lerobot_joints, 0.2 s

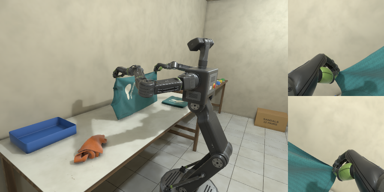R joints 81 68 -71 113 27 -50 64, 604 -298 1194, 67 1 -75, 75 1 67, 0, tips 16 46 122, 19 60 126, 4 57 125, -12 53 122, -28 55 109. L joints 78 69 -67 116 26 -53 65, 594 305 1195, 67 2 -74, -74 -1 -67, 0, tips 15 -51 120, 21 -57 125, 4 -53 124, -12 -51 122, -28 -54 109. Torso joints 469. Base. Camera -374 1332 1438, 54 -80 -27, -82 -57 5
{"right_j1.pos": 81.4, "right_j2.pos": 67.7, "right_j3.pos": -71.0, "right_j4.pos": 113.3, "right_j5.pos": 26.7, "right_j6.pos": -49.6, "right_j7.pos": 64.4, "right_grip.pos": 0, "right_thumb_x.pos": 16.3, "right_thumb_y.pos": 45.9, "right_thumb_z.pos": 121.6, "right_index_x.pos": 19.5, "right_index_y.pos": 59.7, "right_index_z.pos": 125.7, "right_middle_x.pos": 4.2, "right_middle_y.pos": 57.1, "right_middle_z.pos": 124.7, "right_ring_x.pos": -12.1, "right_ring_y.pos": 52.8, "right_ring_z.pos": 121.7, "right_little_x.pos": -28.0, "right_little_y.pos": 55.3, "right_little_z.pos": 109.0, "left_j1.pos": 78.5, "left_j2.pos": 68.7, "left_j3.pos": -67.4, "left_j4.pos": 115.7, "left_j5.pos": 25.7, "left_j6.pos": -52.7, "left_j7.pos": 64.7, "left_grip.pos": 0, "left_thumb_x.pos": 15.1, "left_thumb_y.pos": -51.5, "left_thumb_z.pos": 120.0, "left_index_x.pos": 20.9, "left_index_y.pos": -56.7, "left_index_z.pos": 125.2, "left_middle_x.pos": 4.2, "left_middle_y.pos": -53.2, "left_middle_z.pos": 123.7, "left_ring_x.pos": -12.3, "left_ring_y.pos": -51.3, "left_ring_z.pos": 121.7, "left_little_x.pos": -28.0, "left_little_y.pos": -53.7, "left_little_z.pos": 109.0, "t1.pos": 469.3, "forward.pos": 0.0, "left.pos": 0.0, "turn_left.pos": 0.0}

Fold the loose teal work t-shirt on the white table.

{"right_j1.pos": 78.6, "right_j2.pos": 70.8, "right_j3.pos": -71.0, "right_j4.pos": 118.0, "right_j5.pos": 24.6, "right_j6.pos": -50.3, "right_j7.pos": 66.9, "right_grip.pos": 0, "right_thumb_x.pos": 18.8, "right_thumb_y.pos": 70.0, "right_thumb_z.pos": 108.6, "right_index_x.pos": 19.6, "right_index_y.pos": 39.7, "right_index_z.pos": 117.5, "right_middle_x.pos": 4.9, "right_middle_y.pos": 49.8, "right_middle_z.pos": 121.4, "right_ring_x.pos": -12.1, "right_ring_y.pos": 53.2, "right_ring_z.pos": 121.7, "right_little_x.pos": -28.0, "right_little_y.pos": 55.2, "right_little_z.pos": 109.0, "left_j1.pos": 75.4, "left_j2.pos": 71.9, "left_j3.pos": -67.3, "left_j4.pos": 120.5, "left_j5.pos": 23.3, "left_j6.pos": -53.6, "left_j7.pos": 68.2, "left_grip.pos": 0, "left_thumb_x.pos": 18.8, "left_thumb_y.pos": -71.5, "left_thumb_z.pos": 108.3, "left_index_x.pos": 19.7, "left_index_y.pos": -40.2, "left_index_z.pos": 117.6, "left_middle_x.pos": 5.0, "left_middle_y.pos": -47.4, "left_middle_z.pos": 121.1, "left_ring_x.pos": -12.3, "left_ring_y.pos": -51.2, "left_ring_z.pos": 121.7, "left_little_x.pos": -27.9, "left_little_y.pos": -53.6, "left_little_z.pos": 109.0, "t1.pos": 469.3, "forward.pos": -0.1, "left.pos": 0.1, "turn_left.pos": 0.0}
